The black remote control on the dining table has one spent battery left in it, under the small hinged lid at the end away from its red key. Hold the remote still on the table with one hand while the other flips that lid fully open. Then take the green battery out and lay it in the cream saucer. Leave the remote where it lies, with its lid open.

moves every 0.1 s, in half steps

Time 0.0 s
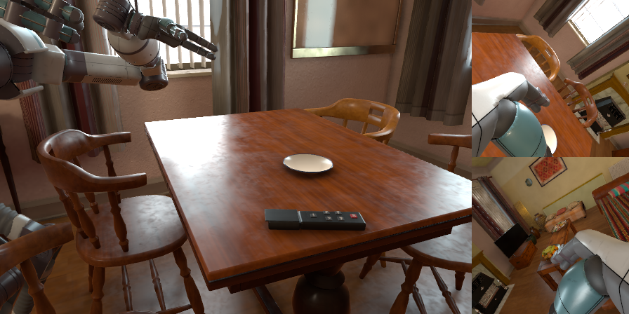C521 R445500374584542534538498407119t521486652i530630654m506630655e339538298 L475515496578529444453468418119t521514652i530370654m506370654e415549599

hold
Ri499500500m500498500
Ri497500500m500476498
Ri494500500m501446482
Ri493500499m502434454
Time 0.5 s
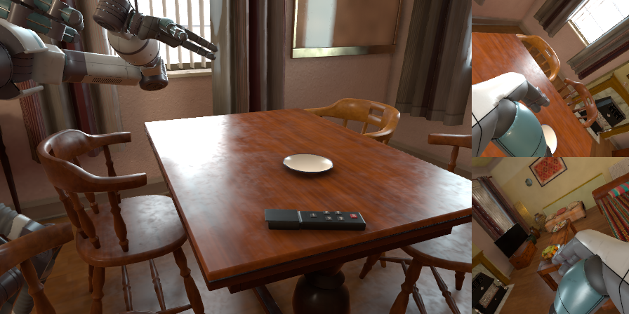C521 R445500374584542533538498407108t521486652i527630653m506601650e339538298 L475515496578529445453468418119t521514652i530370654m506370654e415549599

Rm502454449
Rm502481465
Rm501495486
Rm500498492
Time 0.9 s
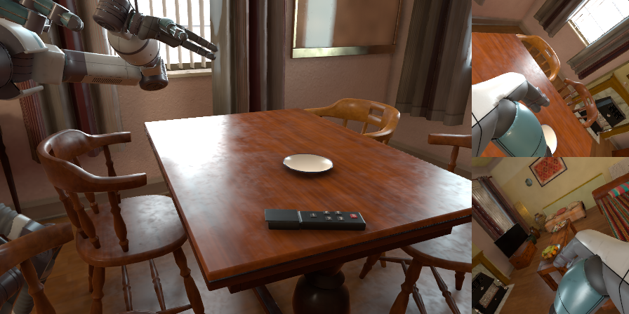C521 R445500374584542533538498407083t521486652i522626654m508555599e339538298 L475515496578529445453468418119t521514652i530370654m506370654e415549599

Rm500500494
Rm500500496 Lm500502500
Li497500500m500524498
Li494500500m500553482
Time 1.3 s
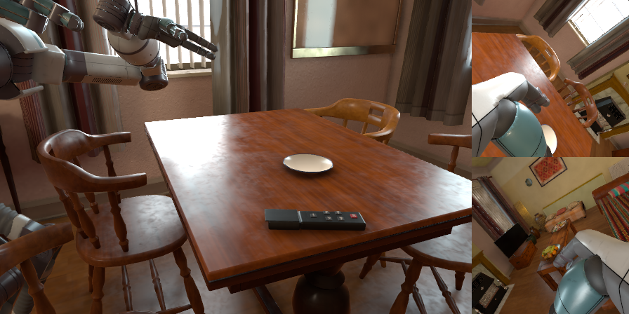C521 R445500374584542534538498407083t521486652i522626654m508554593e339538298 L475515496578529445453468418119t521514652i529370654m506377654e415549599

Li493500499m502565454
Li495500499m503547449
Lm502520465
hold
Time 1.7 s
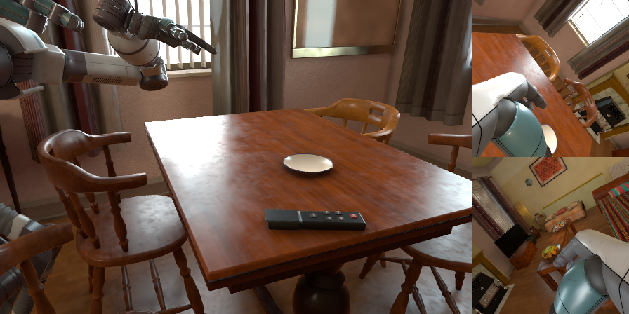C521 R445500374584542534538498407083t521486652i522626654m508554593e339538298 L475515496578529445453468418086t521514652i522371653m508445602e415549599

Lm500502492
Lm500500494
hold
R500502502
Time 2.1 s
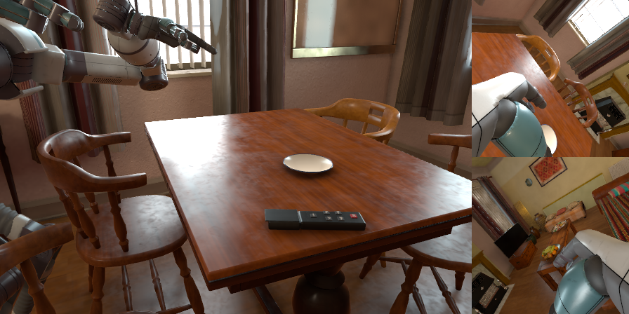C521 R445500374584542534538498407083t521486652i522626654m508554593e339538298 L475515496578529444453468418085t521514652i522371653m508445593e415549599

R503504508504498502500
R507508515508494503500
R512514523512490503500e500502500
R515520531516486504500e494498499
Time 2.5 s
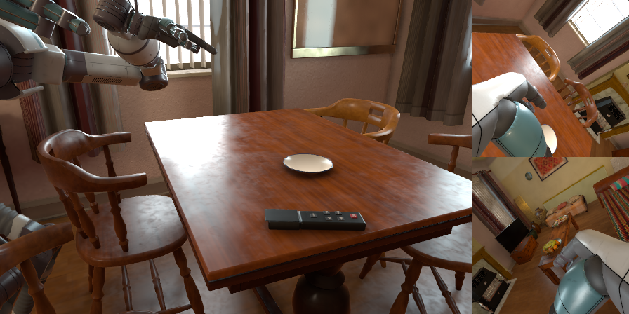C521 R446502377583541538541503409083t521486652i522626654m508554593e340538298 L475515496578529445453468418085t521514652i522371653m508445593e415549599

R518524541523484508500e500498498
R519526548529482509500e506502501
R520528558535480511500e506506499
R518530565542476514500e504504502
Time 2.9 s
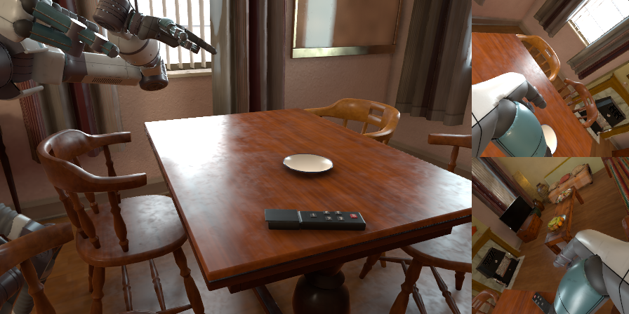C521 R449506387575537555551522417083t521486652i522625654m508554593e341539298 L475515496578529445453468418085t521514652i522371653m508445593e415549599

R515530571548476516500e504502502
R511528575554476519500e504502502
R509524579560476522500e508506503
R509516579567476526500e511504505
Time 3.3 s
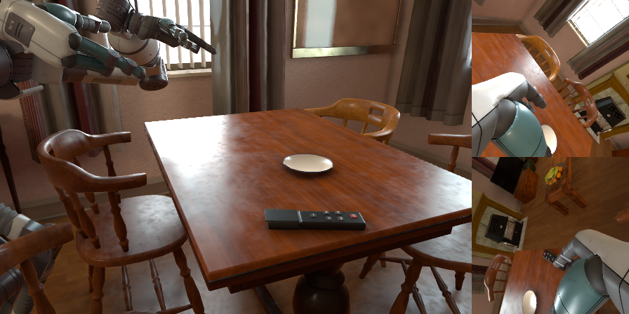C521 R452511403560521577558555440083t521486652i522625654m508554593e343540299 L474515496578529445453468418085t521514652i522371653m508445593e415548599

R507510580571478530500e512508503
R507502574577482533500e510506503
R508492568582486539500e514506505
R513482555588488542500e513504507
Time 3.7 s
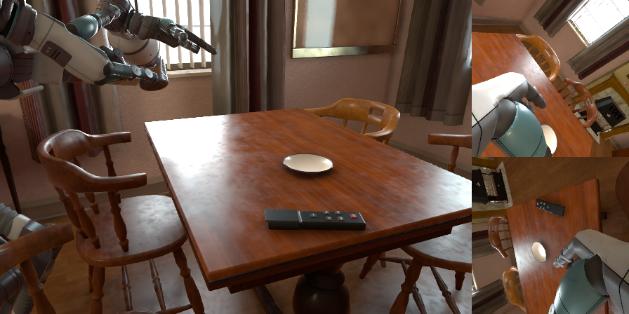C521 R453510418549489587547587485083t521486652i522625654m508554593e346541300 L475515496578529445453468417085t521514652i522371653m508445593e415548599

R520474544591490548500e514508505
R529470531593494552500e517508506
R538466521596498557500e521506506
R547466512598500561500e523502508
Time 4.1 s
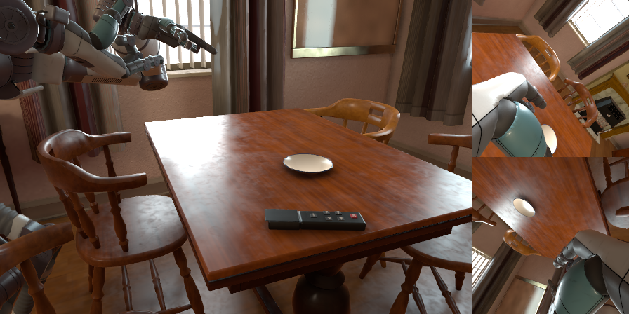C521 R458503425556455570515588545083t521486652i522625654m508554593e350542301 L475515496578529445453468417085t521514652i522371653m508445593e415548599

R557470503599502565500e527500508
R562474496597504567500e531494511
R568484492593504572500e533492509
R571492489589504572500e537484513
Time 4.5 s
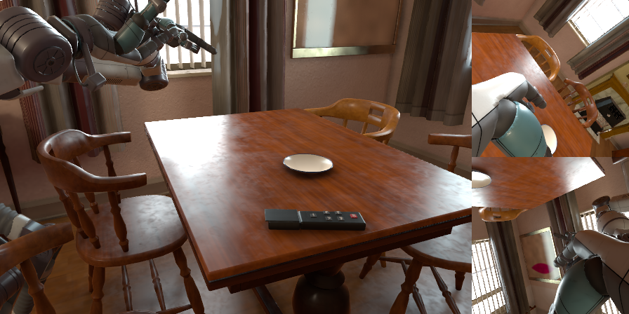C521 R472497423580451535485540590083t521486652i522625654m508554593e356541303 L475515496578529445453468417085t521514652i522371653m508445593e415548599

R571504491587504574500
R573516489585508572500
R571528487581510571500
R569538484577512569500e533468511
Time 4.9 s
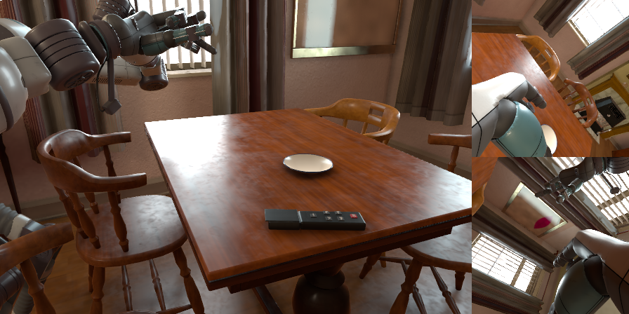C521 R487501419598483510486474595083t521486652i522625654m508554593e364537306 L475515496578529445453468417085t521514652i522371653m508445593e415549599

R566548480573514568500e531460511
R560554478568518564500e529458511
R554562477564522562500e529462513
R548566473558526557500e527462514
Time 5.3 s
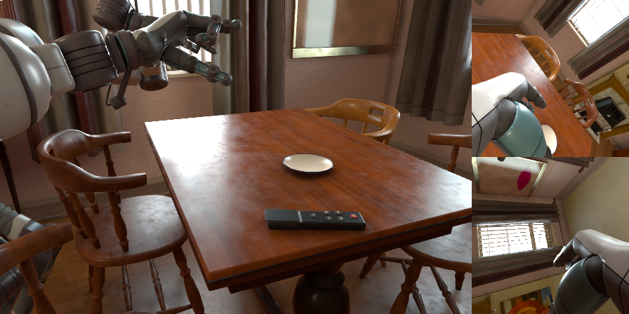C521 R500514414597525501517432571083t521486652i522625654m508554593e370530308 L475515496578529445453468417085t521514652i522371653m508445593e415548599

R539568470553528553500e523462512
R531568469549528548500e519464510
R523564468544528544500e517466510
R517562470538528539500e515468509
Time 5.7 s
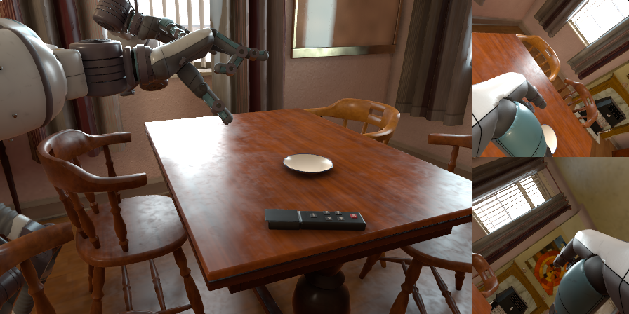C521 R506529408583556499552424538083t521486652i522625654m508554593e374523310 L475515496578529445453468417085t521514652i522371653m508445593e415549599

R513554469531528533500e513468509
R507550471527528530500e513472509
R504542474523526526500e511476507
R500538478518522522500e511476509
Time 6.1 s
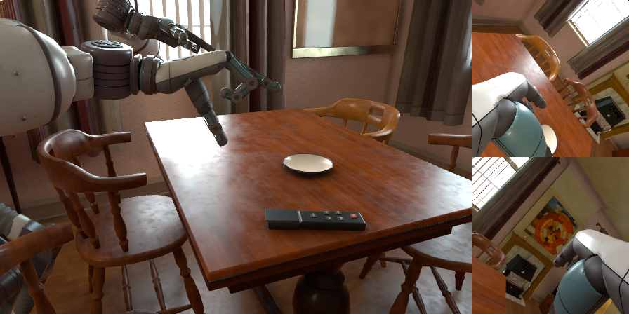C521 R507540402569572499572431511083t521486652i522625654m508554593e376518312 L474515496578529445453468418085t521514652i522371653m508445593e415549599

R500528482514518517500e509482507
R501520486509514511500e507484505
R499516490505510508500
R499508494502504504500
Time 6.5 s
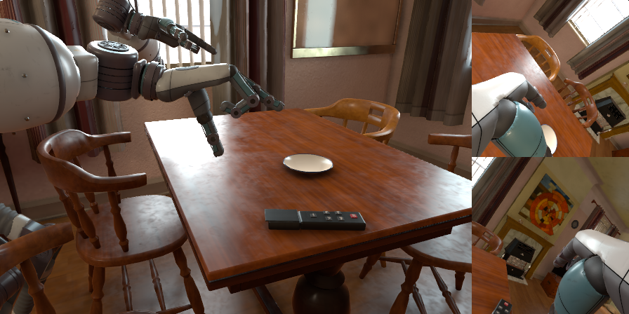C521 R507545399562578498578438498083t521486652i522625654m508554593e377515313 L474515496578529445453468418085t521514652i522371653m508445593e415549599

R500502498
hold
hold
hold
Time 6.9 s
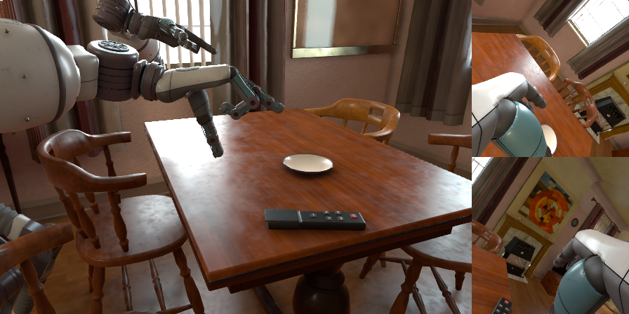C521 R507545398562579498579438498083t521486652i522625654m508554593e377515313 L474515496578529445453468418085t521514652i522371653m508445593e415549599

hold
hold
hold
hold
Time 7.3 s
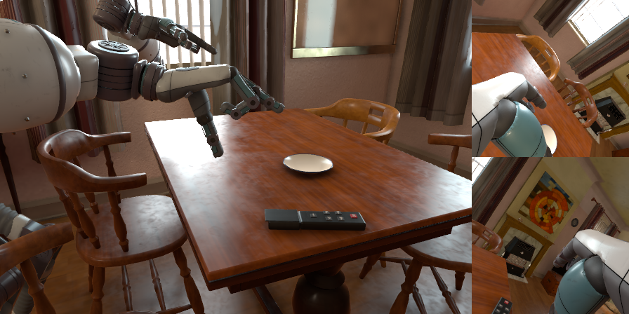C521 R507545398562579498579438498083t521486652i522625654m508554593e377515313 L475515496578529445453468418085t521514652i522371653m508445593e415549599

hold
hold
hold
hold
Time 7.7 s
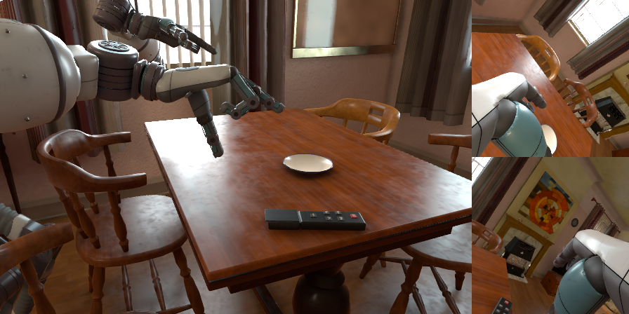C521 R507545398562579498579438498083t521486652i522625654m508554593e377515313 L475515496578529445453468418085t521514652i522371653m508445593e415549599

hold
hold
hold
hold
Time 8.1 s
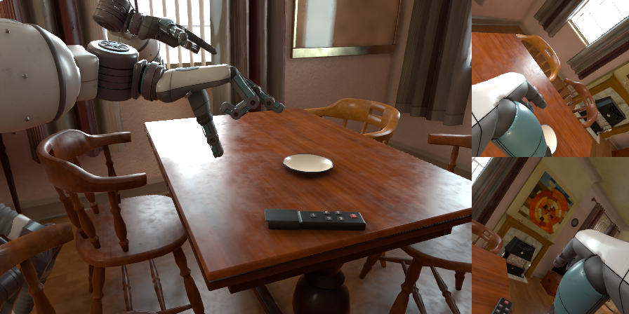C521 R507545399562579498579438498083t521486652i522625654m508554593e377515313 L475515496578529445453468418085t521514652i522371653m508445593e415549599

hold
hold
hold
hold
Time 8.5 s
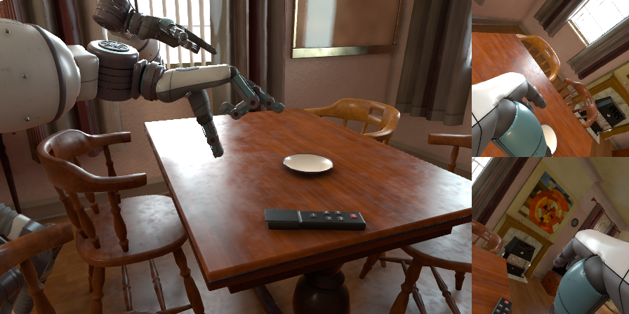C521 R507545398562579498579438498083t521486652i522625654m508554593e377515313 L475515496578529445453468418085t521514652i522371653m508445593e415549599

hold
hold
hold
hold
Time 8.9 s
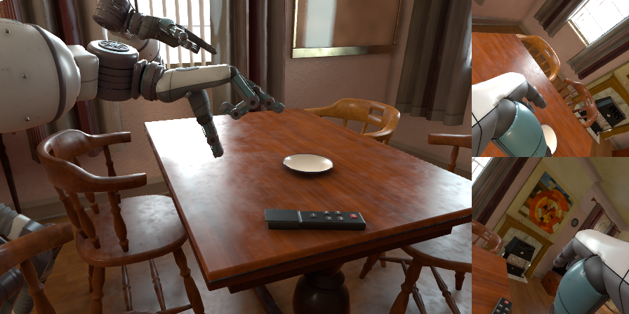C521 R507545398562579498579438498083t521486652i522625654m508554593e377515313 L475515496578529445453468418085t521514652i522371653m508445593e415549599

hold
hold
hold
hold
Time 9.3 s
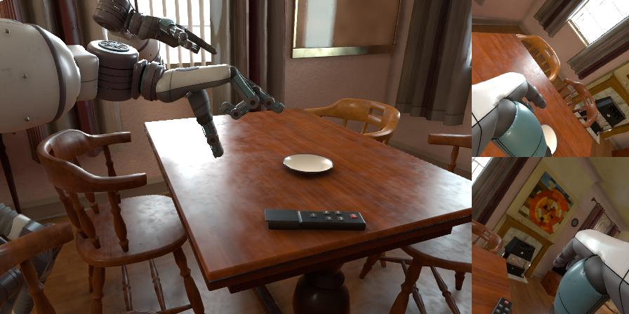C521 R507545398562579498579438498083t521486652i522625654m508554593e377515313 L475515496578529445453468418085t521514652i522371653m508445593e415549599

Rt500502501i499498501 L513504491508508497500t500498501i500509502
R500502502t500505501i500494500 L526510479515516493500t500495501i500513502
Rt500508501i500491500 L541516470525524490500t500492501i500514501
R502504504t500510501i500490500 L551518463529532487500t500490501i500511500e482500520
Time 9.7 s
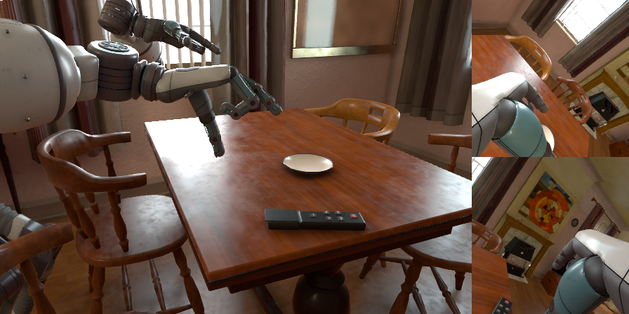C521 R507545399562579498579438498076t521490653i522618655m508554593e377515313 L479516492574532441445478420075t522510653i522384654m508445593e414549600

R503504506t500512501i500491500 L562522454535538485500t500488501e482498520
R503506508i500490500 L567524447540542480500i500506500e485498515
R501506508500502500500t500505499i500490500 L569526443542546480500e491498509
R503508506t500506499i500489500 L571526443542546480500t499498498e497496506
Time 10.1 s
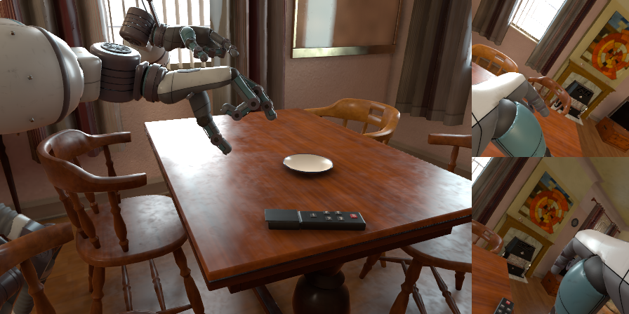C521 R507546400562579498579438498057t522503654i522606655m508554593e378516313 L491521481560542432424505436058t522497654i522392654m508445593e412548602

R503506506t500508499i500489500 L571524441542546480500t500495499e506492497
R503506506t500510500i500489500 L571524439542546480500t500497499e515488489
R501506506t500510500i500495500 L568524437542546480500t500496500e520484482
R501506508t500511500i500495500 L568524437542546480500t500497500i500504500m500500499e528478475
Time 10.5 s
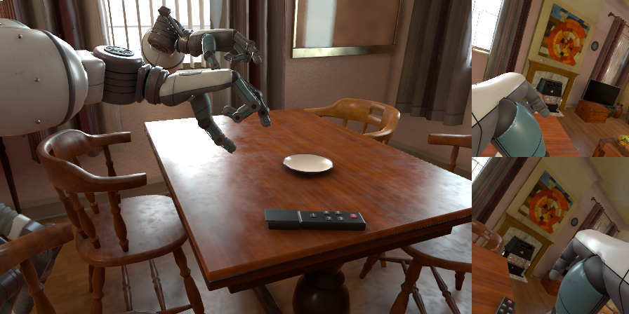C521 R508548401562579498579438497039t522514653i522593655m508554593e380516314 L504527469545556430411531468054t522493653i522393654m508445593e415546599

R503504508t500511500 L568524435542546480500i499500500m500501500e533468469
R503506506t500501500i500496500 L566524434542546480500t500499500e539460462
R502506504t501510499i502486498m500500497 L566524432540546480500e544450452
R501506506t500501500i499500500m500501500 L564524430542546480500e545440448
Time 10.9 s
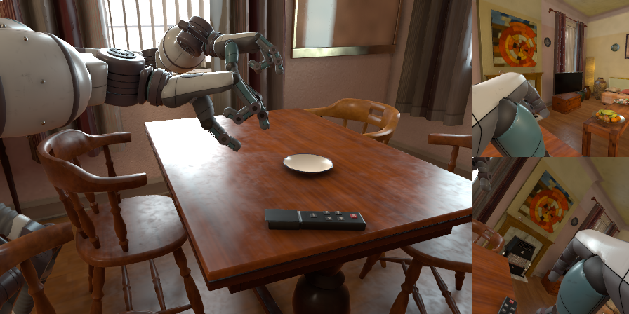C521 R508549402562579498579438497027t522522653i522587654m508554592e381517315 L517533456532571437412547508051t522491653i521393654m508446593e423538591

R503506508i500503500m500500501 L564524430542546480500m500499500
R503506508t499500501i499507501 L560524430542544480500
R503506506t500501500 L558522430541542482500e548422415
R500504504 L552520433539540482500e546436409
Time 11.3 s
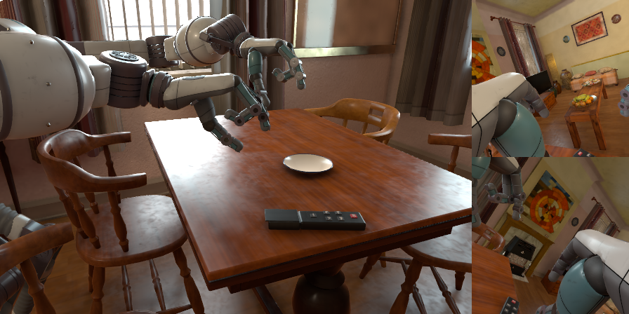C521 R508550404562579498579438497027t522525654i522590655m508554593e382517316 L529539442524584451427549547051t521491653i521393654m508445593e433524577

R500504504 L550518433537540483500
R501506506 L548526431539540482500
R503508508 L549524425541540482500
R503508506 L549528421542542480500
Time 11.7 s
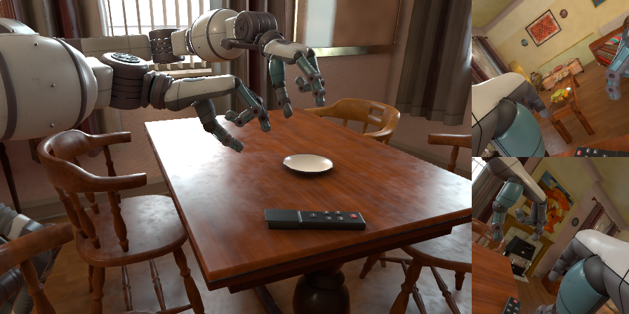C521 R509551405562579498579438497026t522525653i522590655m508554593e383518316 L538544430523592468450540577051t521491653i521393654m508445593e442520555

R502506504 L544526417542544480500
R501504506 L541528418542542480500
L533524423539538482500
R501502506 L528522433535534483500
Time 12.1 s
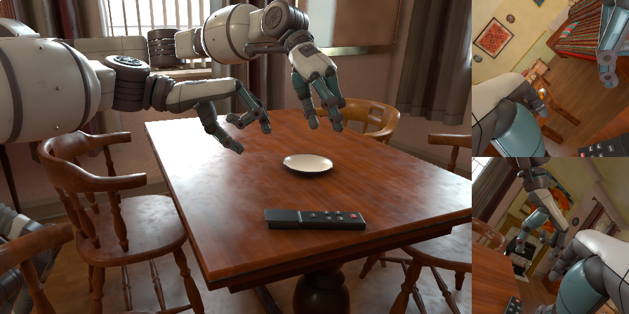C521 R509552406562579498579438497026t522525653i522590655m508554593e384518317 L547549414528595486480521596051t521491653i521393654m508445593e447520523

L519518446529528485500
R500502504 L514512459523520488500
L510506475515512493500
L505502489
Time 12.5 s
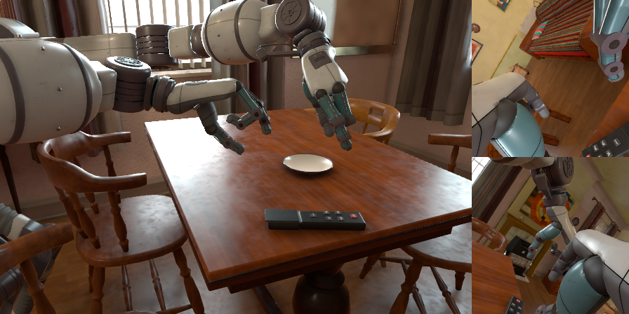C521 R509552407562579498579438497026t522525653i522590655m508554593e385518317 L550552406534594496496506600051t521491653i521393654m508445593e445517500

hold
hold
hold
R500502500 L500500498
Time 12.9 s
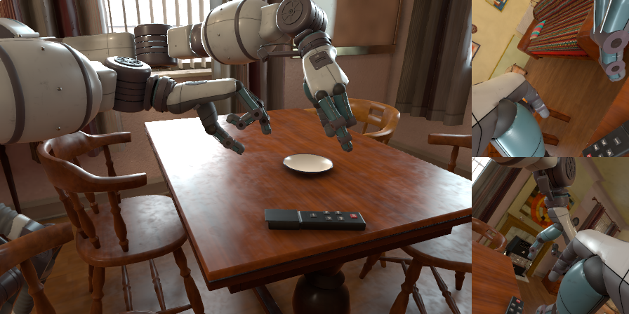C521 R509552407562579498579438497026t522525653i522590655m508554593e385518317 L550552405534594496497505600051t521491653i521393654m508445593e445517499

R502510502e504550498 L500510498e502520500
R502526502e506610497 L502528500e508552499
R502548500500502502500e506656499 L504552500e512584499
R504560498e504668504 L506564497500500502500e512596499
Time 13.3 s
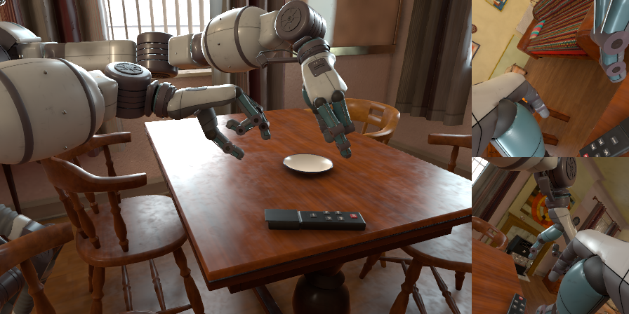C521 R509557407561579497579439497026t522525653i522590655m508554593e386536317 L550557405534594496497505600051t521491653i521393654m508445593e446526500

R504558498502500500500e505654508 L502558498e512590501
R500552500e505638510 L500552500e512584503
R500542500e507620509 L498542500e512576503
R500544500e507612511 L500544500e512574501
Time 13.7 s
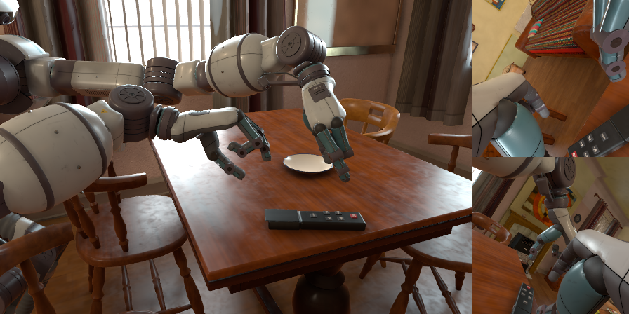C521 R509568407561579498579439497026t522525653i522590655m508554593e387564319 L550568405534594496497506600051t521491653i521393654m508445593e449543500

R502544498e509608513 L502544500e512572501
R500544500e511606515 L500542500e512572501
R500540500e512608519 L498538500e512572501
R505504487500500500500 L503510488e502498498
